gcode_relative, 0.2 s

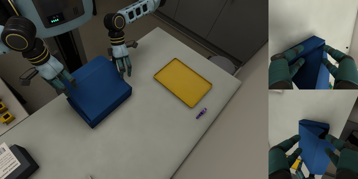R 436 -166 219, 21 13 -97, -93 -28 -24, 58, tips 19 -37 131, 19 37 131, -19 37 131, -19 -37 131. L 445 85 111, 50 -18 -85, 84 -15 52, 44, tips 19 30 131, 19 -30 131, -19 -30 131, -19 30 131. Base. Camera 820 -186 739, -37 35 -86, 61 79 6

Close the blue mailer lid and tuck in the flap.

T1 G91 G1 X-10.6 Y22.1 Z-3.7 A-2.1 B3.7 C-2.7 S58.1
T2 G91 G1 X0.0 Y0.0 Z0.0 A0.0 B0.0 C0.0 S43.6
